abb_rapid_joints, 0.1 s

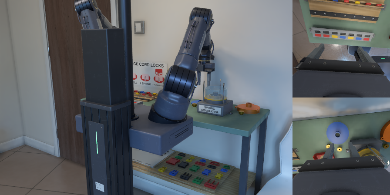R joints -25 49 -14 72 -10 66 20, 559 -79 122, -1 0 -100, 0 -100 0, 47. L joints 11 0 -16 106 -20 66 -20, 332 416 196, 0 0 -100, 0 -100 0, 110. Torso joints 479. Base. Camera -914 -741 442, 78 57 -24, 58 -81 -2
T_ROB_R: MoveAbsJ [-24.9,49.1,-13.5,72.0,-10.1,65.8,20.1], vmax, fine, tool0;
T_ROB_R: g_MoveTo 46.6;
T_ROB_L: MoveAbsJ [10.9,0.4,-15.7,105.6,-19.5,66.0,-19.9], vmax, fine, tool0;
T_ROB_L: g_MoveTo 110.0;
Set_torso [479.4];
Set_base [0.0,0.0,0.0];

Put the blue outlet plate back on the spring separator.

T_ROB_R: MoveAbsJ [-23.9,54.7,-13.2,71.4,-9.9,60.5,21.0], vmax, fine, tool0;
Set_base [0.0,-0.1,0.0];
